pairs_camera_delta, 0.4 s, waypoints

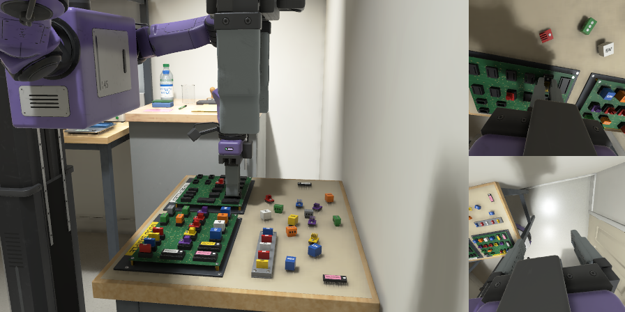R 11 -41 368, 1 97 25, -14 24 -96, 94. L -3 78 1007, 1 97 24, -15 24 -96, 13. Base. Camera 357, -1 -97 -24

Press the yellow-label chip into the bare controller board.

R: position x=+0 y=+0 z=+0 | L: position x=+0 y=+15 z=+4 rotation rx=+0.1 ry=+0.0 rz=+0.0 grip=-13
